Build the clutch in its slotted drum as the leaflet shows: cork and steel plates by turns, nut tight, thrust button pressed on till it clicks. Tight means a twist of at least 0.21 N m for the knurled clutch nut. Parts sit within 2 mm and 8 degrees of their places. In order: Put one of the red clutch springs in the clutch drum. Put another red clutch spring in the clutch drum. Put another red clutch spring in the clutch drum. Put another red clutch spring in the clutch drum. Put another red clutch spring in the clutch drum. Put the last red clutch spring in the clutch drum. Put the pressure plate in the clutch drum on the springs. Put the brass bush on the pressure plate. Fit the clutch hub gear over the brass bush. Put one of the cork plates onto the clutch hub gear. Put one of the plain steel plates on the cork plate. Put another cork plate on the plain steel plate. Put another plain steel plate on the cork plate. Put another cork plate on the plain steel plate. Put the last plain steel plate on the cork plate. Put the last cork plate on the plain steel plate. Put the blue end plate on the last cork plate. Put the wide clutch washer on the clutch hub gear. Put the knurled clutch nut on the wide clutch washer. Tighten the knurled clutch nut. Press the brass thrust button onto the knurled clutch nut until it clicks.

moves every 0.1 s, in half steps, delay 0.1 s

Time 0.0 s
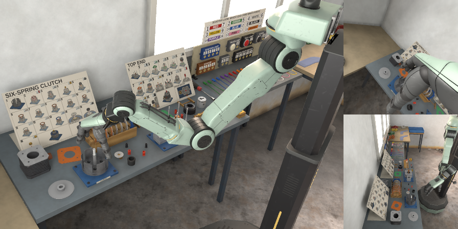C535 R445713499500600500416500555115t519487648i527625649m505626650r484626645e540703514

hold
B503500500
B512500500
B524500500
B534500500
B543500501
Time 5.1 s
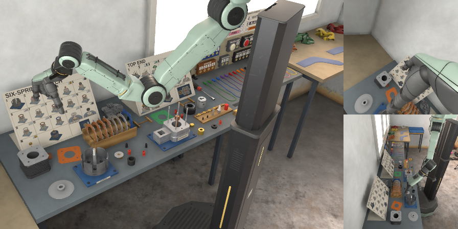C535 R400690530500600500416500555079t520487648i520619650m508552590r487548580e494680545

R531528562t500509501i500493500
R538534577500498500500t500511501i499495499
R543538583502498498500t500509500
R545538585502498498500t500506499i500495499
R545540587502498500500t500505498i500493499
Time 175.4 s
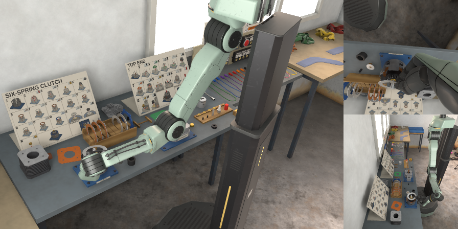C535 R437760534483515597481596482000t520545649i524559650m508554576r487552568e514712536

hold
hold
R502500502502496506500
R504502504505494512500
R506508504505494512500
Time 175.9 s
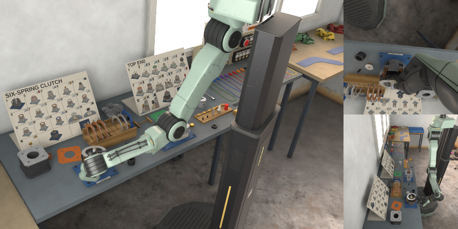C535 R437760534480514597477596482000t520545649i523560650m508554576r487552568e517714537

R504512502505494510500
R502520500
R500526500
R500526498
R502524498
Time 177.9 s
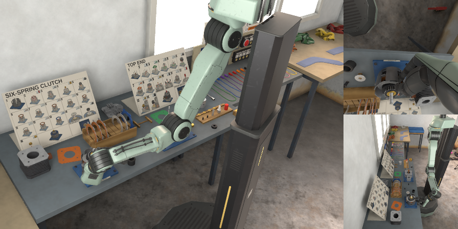C535 R437769534477531592477590464001t520539648i522566651m508553579r487551570e521718543

Rt500501500i499513499m500500507r500499507
Rt500502500i500503498m500500503r500498505
Rt500503500i500501500m500500503r500498505
Rt500503500m499500503
Rt500503500i500500501
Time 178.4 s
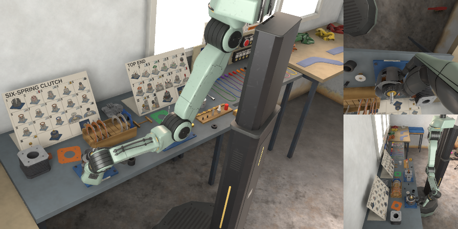C535 R437769534477531592477590464002t520541648i522571649m508553586r487549579e521718543

hold
Ri500501501m500499502
hold
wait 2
Ri499500501
R500500498
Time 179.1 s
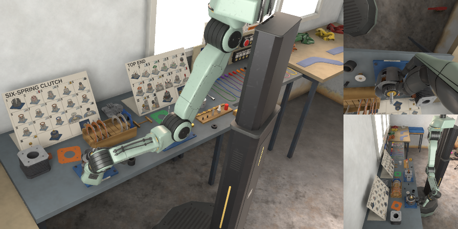C535 R437769534477531592477590464000t520543649i522570650m508552590r487548579e521718543

R500502494
R501500490
R503500488
R503500486
R503500484t500499500i500502500
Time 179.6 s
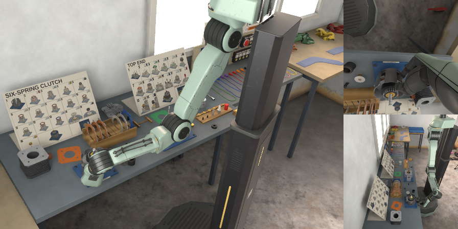C535 R438769531477531592477591464000t520543649i521570651m508552590r487548579e520718542

R501498484t500498500i500502499
R501498486
hold
R502500498t500499500
hold
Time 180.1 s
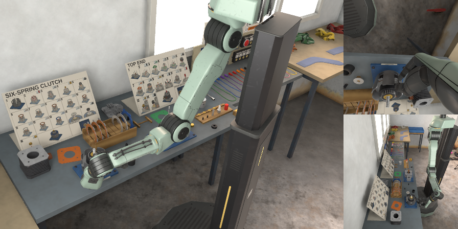C535 R438769528477531592477591464002t519541649i521571650m508552590r487548579e520716540

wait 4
R500500502
hold
hold
hold
R500480500
R500456502498502500500
R498436506496502502500
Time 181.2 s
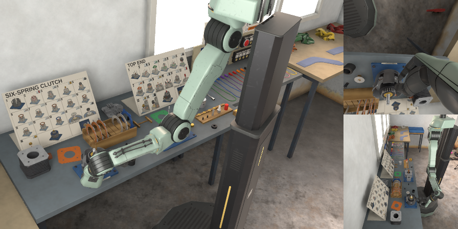C535 R438766528477531592477590464002t519541649i521571650m508552590r487548579e520717540

R495428516494504504500
R491438541485512511500
R485454567474520520500
R481466588466524525500
R480472594464524527500
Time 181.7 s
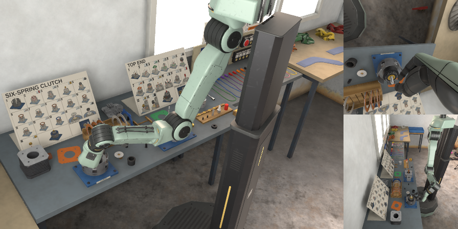C535 R435750542483547587459577450002t519541649i521571650m508552590r487548579e523721550

R482474596464524527500
R482474594464524527500
R482474594464524527500
R482474596464526527500
R484476596462526527500
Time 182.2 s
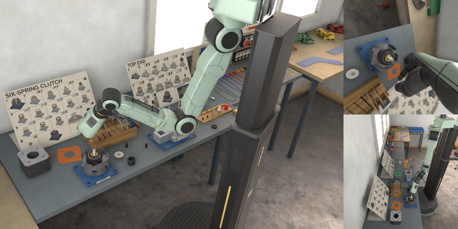C535 R431744565486570570433546441002t519541649i521571650m508552590r487548579e529725563

R484478594464524527500
R485488586468520525500
R488506573472518522500
R494536545483512515500
R497560518495506506500
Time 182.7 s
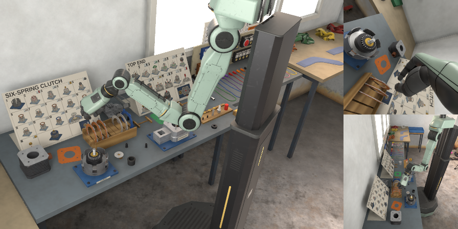C535 R427745587480586547415509448002t519540649i521571650m508552590r487548579e538727573

R498560504
R500546498
R502524498
R502508500
hold
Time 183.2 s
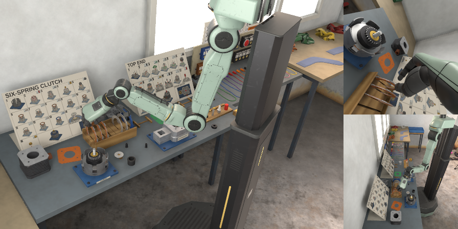C535 R427754588480586547414508449002t519540649i521571650m508552590r487548579e543728573

hold
R500516498
R502532498
R502534500
R500528500t500502500
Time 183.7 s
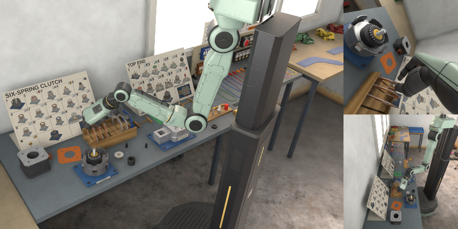C535 R427760588480586547414508449002t519540649i521571650m508552590r487548579e544728573

R502516502t500505500i500496500
hold
Rt500504500
Rt500504500i501496500
Rt500504500i501496500
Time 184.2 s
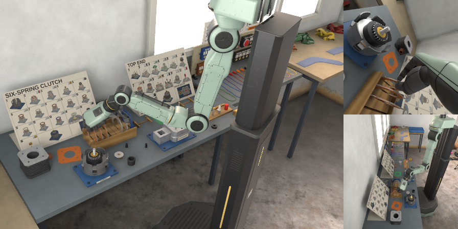C535 R427762588480586547414508449000t520546649i522568650m508552590r487548579e545729573

Rt500502500
Rt500504498i500496498m500500499
Rt501510496i501491496m500500496r500500497
R502498502500498500500t502515494i502486494r500500496
R502486502496496504500i502487495m500500496
R504472502491492511500m500500496r500500497
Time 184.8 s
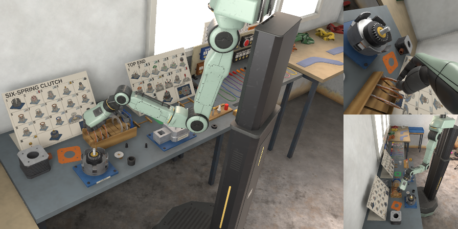C535 R427761588479586547415508448000t520548648i522565650m508552586r487548576e546729573

R506460504485488517500r500500497
R506448505484486521500m500500496r500500497
R502430504489490515500m500500496r500501497
R500420500498496502500r500501497
R501430482509496491500m500500496r500501497
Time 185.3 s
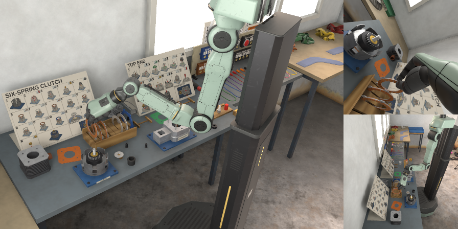C535 R428746588463586535420490440000t520549648i522566650m508553580r487549572e548729574

R503452462521492484500
R505478441532488477500t502512496m500501497r500501498
R506500427538486471500
R508510421542484469500
R509514419543484466500m500501499r499502499
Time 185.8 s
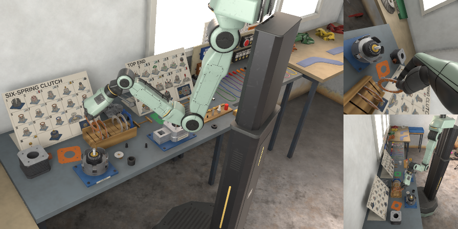C535 R430739575475580554428522434000t519549648i522566650m508554577r487550569e535727569

R511514419541484467500
R511514419542484469500
R512514421544484468500
R511514419544484468500
R513516419542484471500
